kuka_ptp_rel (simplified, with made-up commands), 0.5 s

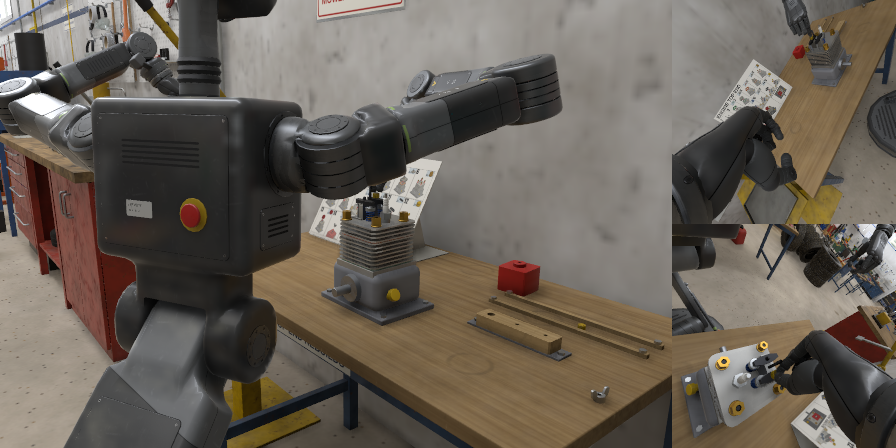R joints 118 46 -107 99 -43 66 120, 428 -128 1016, 0 0 -100, -21 98 0, 0, tips 15 40 124, 17 52 126, 6 44 74, -10 40 66, -21 39 59. L joints 138 76 -109 96 125 -83 -37, 413 363 1113, 0 0 -100, -50 87 1, 12, tips 17 -28 106, 17 -67 108, 6 -43 74, -10 -40 66, -21 -39 59. Torso joints 253. Base. Camera -688 -572 1233, 87 42 -24, 43 -90 -1

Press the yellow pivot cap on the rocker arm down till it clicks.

R: PTP_REL {A1 -1.41, A2 0.24, A3 -0.49, A4 0.46, A5 -0.91, A6 -1.30, A7 -0.67}
R: SET_thumb({thumb_x 0.7, thumb_y 5.1, thumb_z -1.5})
R: SET_index({index_x 1.1, index_y -4.0, index_z -1.4})
R: SET_middle({middle_x 0.4, middle_y 0.0, middle_z -4.9})
R: SET_ring({ring_x 0.0, ring_y -0.1, ring_z -4.2})
R: SET_little({little_x 0.5, little_y 0.2, little_z -4.3})
L: PTP_REL {A1 -0.02, A2 -0.15, A3 0.00, A4 -0.07, A5 0.02, A6 0.04, A7 0.06}
L: GRIP(12.3)
